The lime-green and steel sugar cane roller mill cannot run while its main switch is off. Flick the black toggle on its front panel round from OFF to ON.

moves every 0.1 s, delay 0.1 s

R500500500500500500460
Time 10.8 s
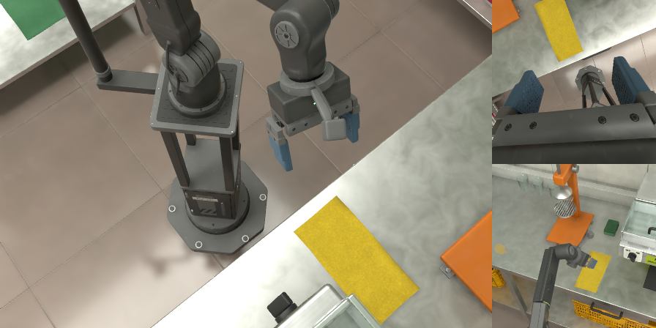C569 R525666319520586454410498457094

R499502497499503496460
R497505492498509491460
R494509486497514484500
R492511482496518479460
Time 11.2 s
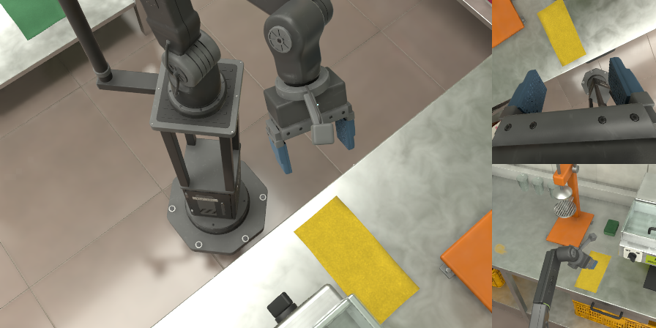C569 R524668317524583450406506465081

R490512480496521476462
R490513479496521475500
R490513479497520475500
R490512479497519474500
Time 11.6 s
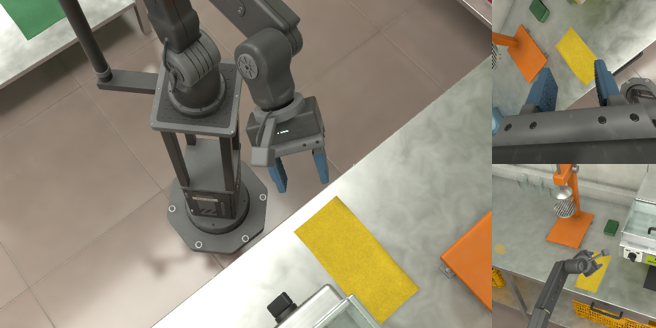C569 R520673308534570437408538492047

R489512478498518473500
R488513478499517472500
R489512480499514474500
R490509484500511477500
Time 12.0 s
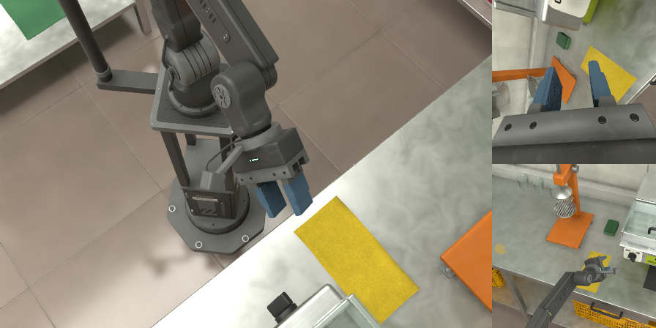C569 R515679298542551425435574514038

R491508485500509480500
R490508484501508479500
R490509484503507476500
R489510483504506474500
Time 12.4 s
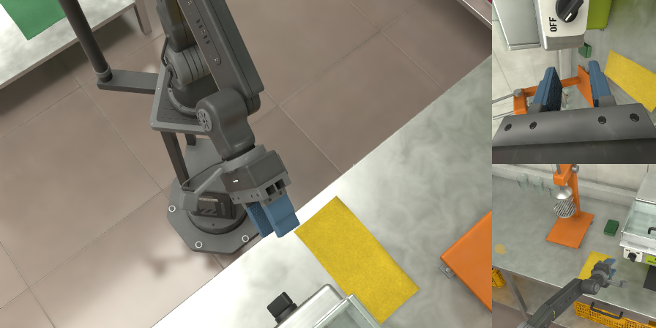C569 R512682292546540421460589521038

R488511481505505471500
R487510479506505468500
R487510480507503467500
R488508481508502466500
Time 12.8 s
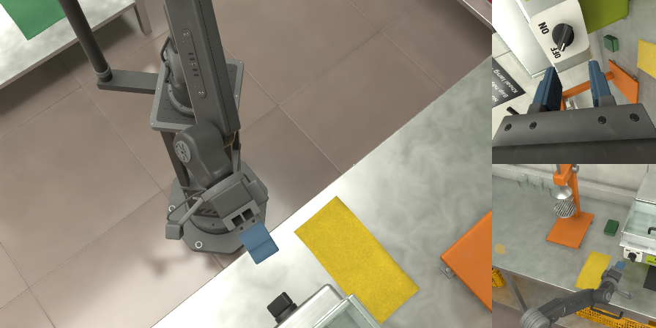C569 R507687284555524420503595531038

R491506484508500467500
R494504486508499468500
R497502490507499473500
R499501494505499480500
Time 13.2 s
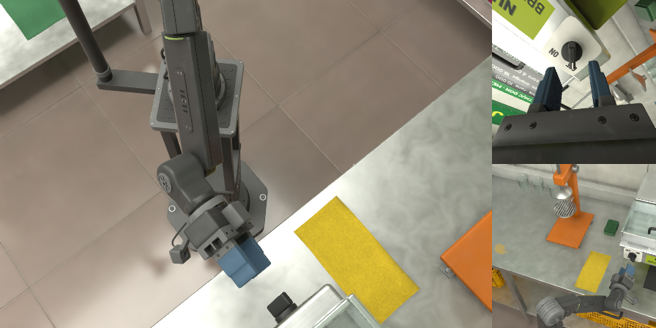C569 R503690277562506422545579542038

R500500498502499489500
R500500499
hold
hold
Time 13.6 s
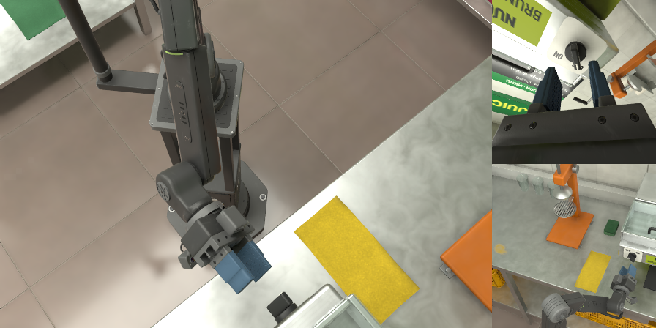C569 R503690276563499422555571544038

hold
R506499495
R513498489
R517499485
R516499483
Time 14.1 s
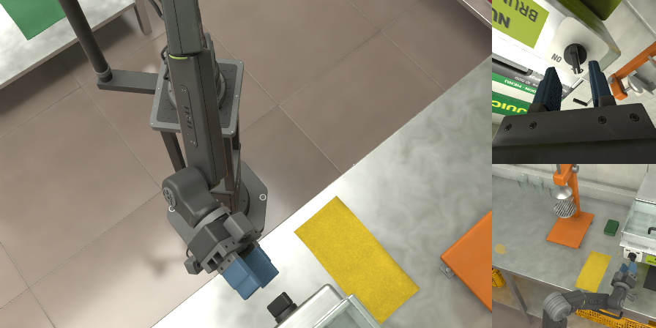C569 R507689273563499422555571544038

R514499484500501500500
R511500487500501500470
R507500492
R504500495
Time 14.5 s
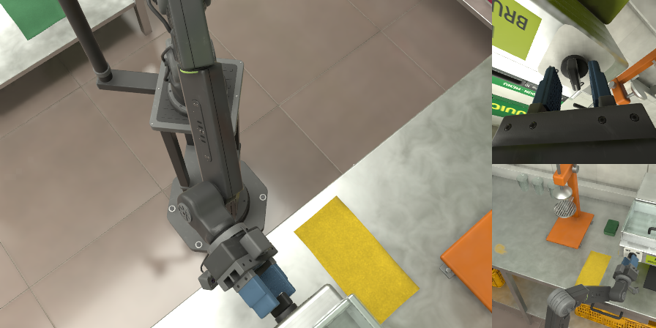C569 R513689266563499422555571544038

hold
hold
hold
hold
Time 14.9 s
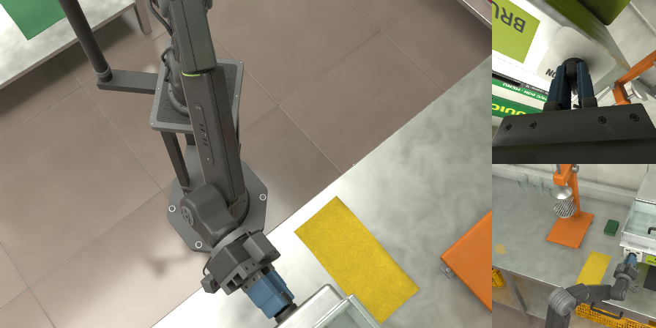C569 R513689266563500422555571544011

hold
R500499500508500490500
R500499500517500478500
R500499500526500468500
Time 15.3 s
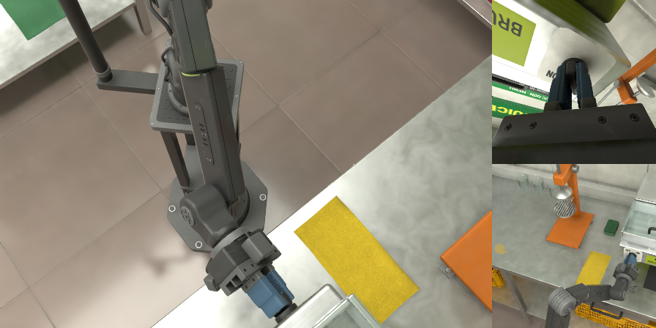C569 R513689266563500422565556552011

R500499500531500461500
R500499500534500457500
R500499500535500457500
R500499500533500458500
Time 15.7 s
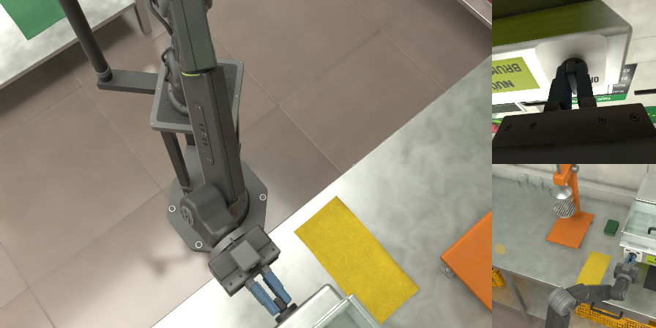C569 R513689266563500422578492563011

R500499500530500462500
R500499500524500470500
R500499500516500479500
R500499500508500489500
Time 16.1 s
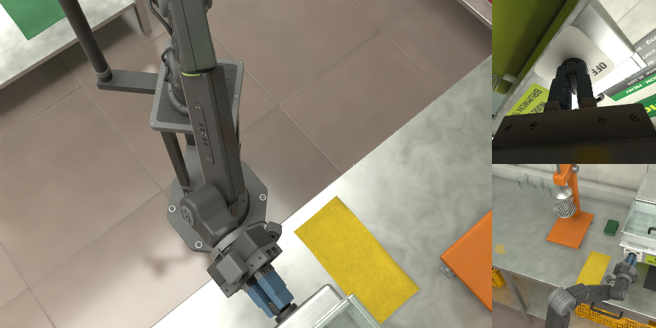C569 R513689266563500422559434547011

hold
hold
hold
hold
hold
hold
R500498500
hold
hold
R500498500500500500513
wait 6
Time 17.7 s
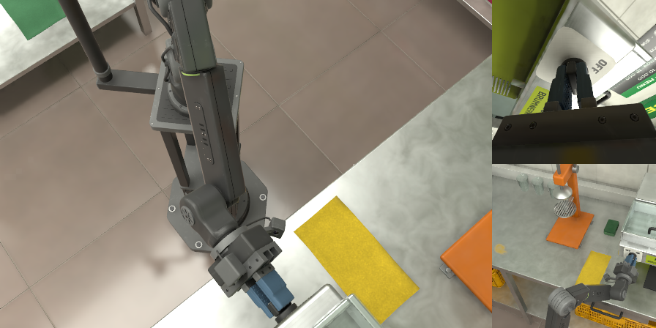C569 R513689266563500422555429544011

hold
hold
hold
R497502504501500500540
R492502510501500500540
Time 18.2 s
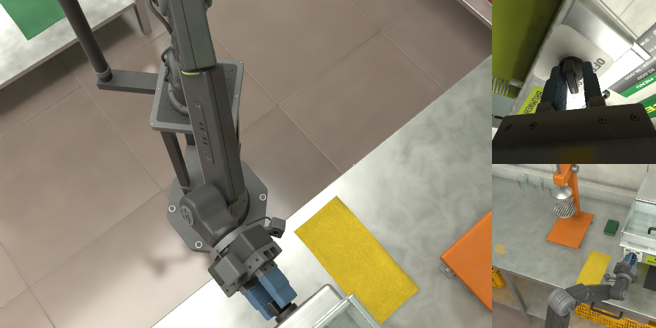C569 R513688266563500422555429545024

R485501518500500500540
R479500526500500500540
R475500532500500500540
R473500534500500500534
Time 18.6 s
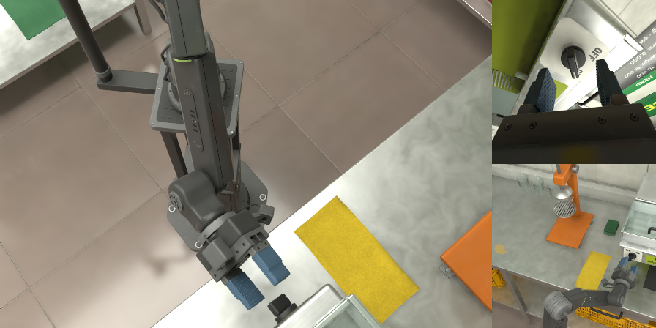C569 R506689275563500422555429544064

R476500530501498500500
R483501523502495502500
R490501514502495502500
R496501506501497501500
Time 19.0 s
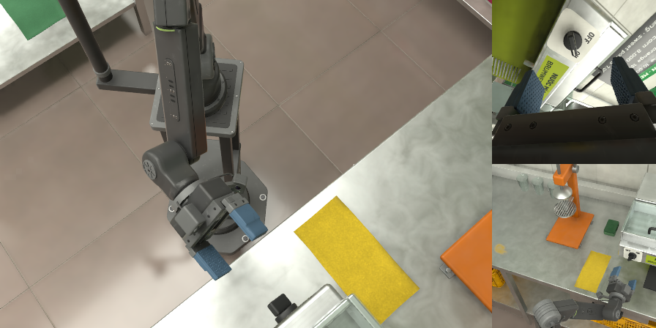C569 R498689286565502424554429545094

hold
R500500500
hold
hold
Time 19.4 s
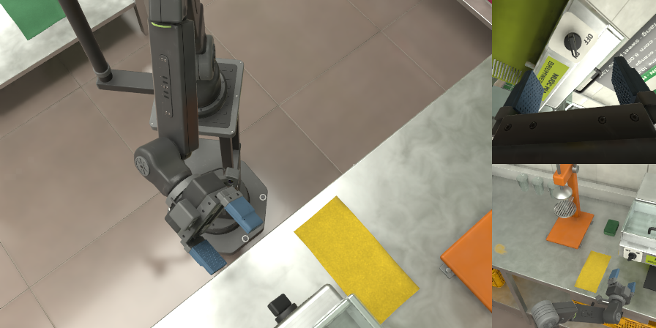C569 R496689287567503426554429546094

hold
hold
hold
hold
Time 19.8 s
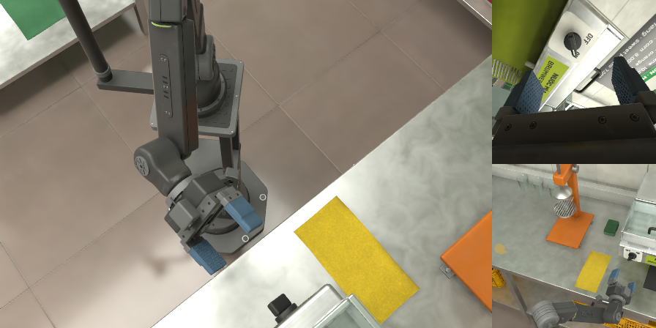C569 R496689287567503426554429546094

hold
hold
hold
hold
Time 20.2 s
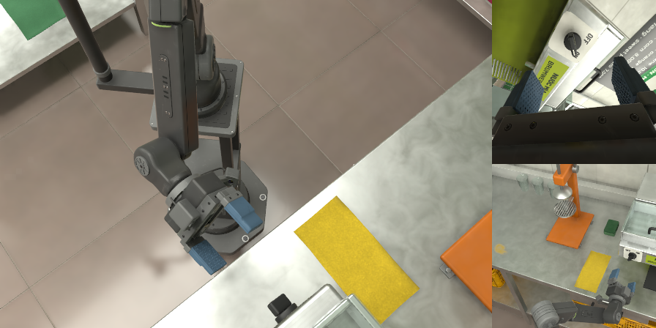C569 R496689287567503426554429546094

done
